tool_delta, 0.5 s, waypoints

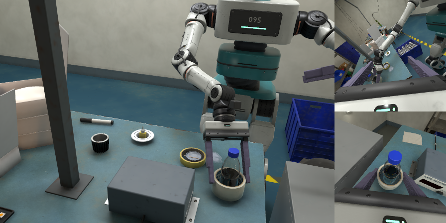R 195 538 637, 3 68 -73, -100 0 -5, 90. L 444 296 836, -89 37 27, 41 39 82, 128. Camera 586, 2 46 89, 100 -4 0

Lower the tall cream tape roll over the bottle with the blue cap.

R493500505500500500519 L500500500
